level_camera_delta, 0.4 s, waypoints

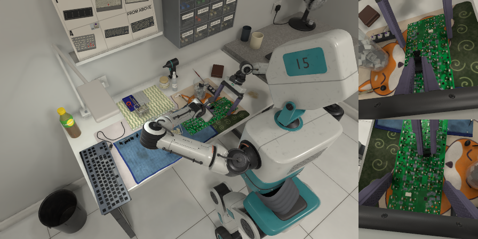R 234 1004 898, -42 86 -29, -57 0 82, 119. L 165 988 860, 42 68 60, 64 25 -73, 16. Base. Camera 1021, -1 78 62, 100 1 0

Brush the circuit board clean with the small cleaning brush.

R500501499500499500494 L494503506500500501492
